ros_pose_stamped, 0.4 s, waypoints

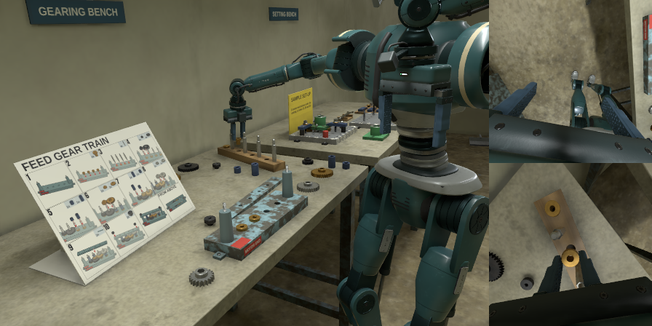R 222 -717 93, 0 -12 -99, -100 -3 0, 29. L 324 261 307, 0 0 -100, 0 -100 0, 110. Base. Camera 892 765 492, -40 -86 -30, -90 44 -6
right_pose: {position: {x: 0.2222, y: -0.7175, z: 0.0931}, orientation: {x: 0.715, y: -0.697, z: 0.044, w: 0.044}}
right_gripper: {position: 0.0288}
left_pose: {position: {x: 0.3243, y: 0.2612, z: 0.3072}, orientation: {x: 1.000, y: 0.000, z: 0.000, w: 0.000}}
left_gripper: {position: 0.1100}
base: {forward: 0.0000, left: 0.0000, turn_left: 0.000}

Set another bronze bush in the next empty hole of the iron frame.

right_pose: {position: {x: 0.2309, y: -0.6912, z: 0.1745}, orientation: {x: 0.724, y: -0.687, z: 0.039, w: 0.048}}
right_gripper: {position: 0.0006}
left_pose: {position: {x: 0.3243, y: 0.2612, z: 0.3071}, orientation: {x: 1.000, y: 0.000, z: 0.000, w: 0.000}}
